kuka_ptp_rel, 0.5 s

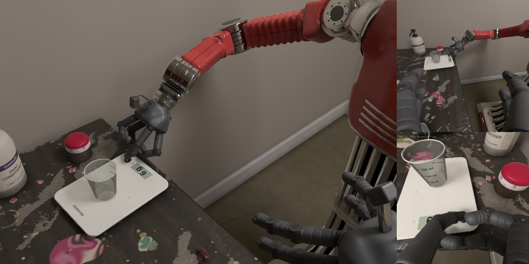R joints 34 64 -29 112 44 -56 123, 617 -383 797, 72 8 -68, 10 -99 0, 0, tips 0 0 147, 18 11 108, -18 11 108, -18 -11 108. L joints 68 33 -26 87 -65 90 -135, 560 115 1039, -11 -92 -38, -99 10 4, 126, tips 18 74 147, 18 -74 147, -18 -74 147, -18 74 147. Torso joints 306. Camera 873 315 1445, -43 -65 -62, -83 55 0

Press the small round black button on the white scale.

R: PTP_REL {A1 -3.18, A2 13.16, A3 5.51, A4 11.47, A5 7.56, A6 -0.74, A7 6.60}
L: PTP_REL {A1 -0.08, A2 -0.04, A3 -0.05, A4 -0.10, A5 -0.05, A6 -0.01, A7 -0.11}
